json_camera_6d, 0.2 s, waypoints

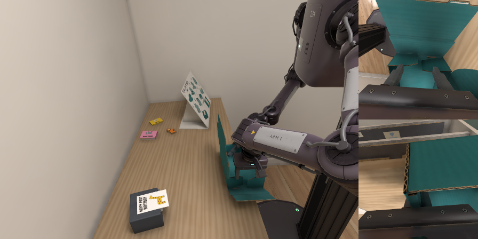R 260 168 958, -45 76 47, -4 51 -86, 10. L 271 223 749, 13 75 65, -99 9 10, 67. Base. Camera 1494, -11 -86 -50
{"right": {"position": [0.260, 0.168, 0.958], "rotation": [0.891, 0.410, 0.194, -0.045, 0.506, -0.861], "gripper": 0.010}, "left": {"position": [0.271, 0.223, 0.749], "rotation": [-0.014, 0.655, -0.756, -0.991, 0.093, 0.099], "gripper": 0.067}, "base": [0.000, 0.000, 0.000]}

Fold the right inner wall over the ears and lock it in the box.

{"right": {"position": [0.260, 0.177, 0.966], "rotation": [0.886, 0.419, 0.199, -0.048, 0.508, -0.860], "gripper": 0.009}, "left": {"position": [0.273, 0.212, 0.730], "rotation": [0.045, 0.656, -0.753, -0.992, 0.117, 0.042], "gripper": 0.044}, "base": [0.000, 0.000, 0.000]}
